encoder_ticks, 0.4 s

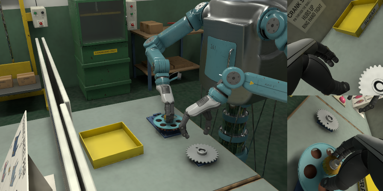R joints 60 26 -84 103 54 -51 5, 393 20 74, 0 0 -100, 30 95 0, 53, tips 15 13 125, 21 80 125, 4 80 125. L joints 14 57 -19 127 42 -69 27, 424 283 143, 0 0 -100, -97 26 0, 52, tips 15 -13 124, 21 -80 126, 4 -81 125. Torso joints 358. Base. Camera 880 951 624, -34 -85 -39, -92 39 -3
2731,2343,1092,3220,2665,1469,2104,53,15,13,125,21,80,125,4,80,125,2203,2696,1833,3489,2529,1259,2357,52,15,-13,124,21,-80,126,4,-81,125,358,0,0,2048

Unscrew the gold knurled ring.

2563,2246,1180,3309,2184,1111,2730,52,16,13,124,21,80,125,4,80,125,2203,2696,1833,3489,2528,1259,2357,53,15,-13,124,21,-81,126,4,-81,125,358,0,0,2048
